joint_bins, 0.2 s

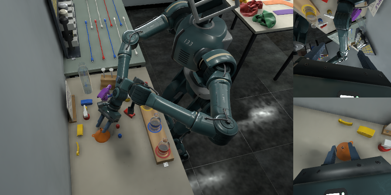R joints 81 -11 -117 58 -128 38 -112, 580 170 83, 58 34 -73, 51 -86 1, 38. L joints 102 68 -93 110 -41 60 -93, 422 153 359, 2 -81 -58, 80 -34 50, 104. Torso joints 403. Base. Camera 564 803 1087, -21 -60 -78, -96 28 4

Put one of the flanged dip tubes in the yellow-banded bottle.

148 142 137 170 136 152 142 87 128 128 128 128 128 128 128 241 128 128 128 128
